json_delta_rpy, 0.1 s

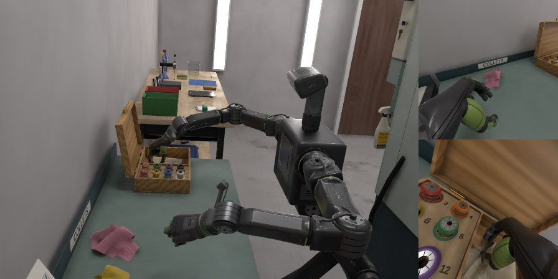R 601 -358 52, 1 0 -100, 99 -13 1, 26, tips 15 26 124, 24 67 125, 6 68 125, -10 40 66, -22 40 59. L 465 349 145, -1 -57 -82, -99 12 -6, 39, tips 15 -20 124, 23 -74 125, 6 -74 125, -10 -40 66, -21 -39 60. Base. Camera 484 1286 792, -7 -93 -35, -100 5 7

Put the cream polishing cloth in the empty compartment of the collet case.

{"right": {"position": {"x": -3.1, "y": -3.5, "z": 9.7}, "rotation": {"roll": 0.0, "pitch": -0.5, "yaw": 0.4}}}
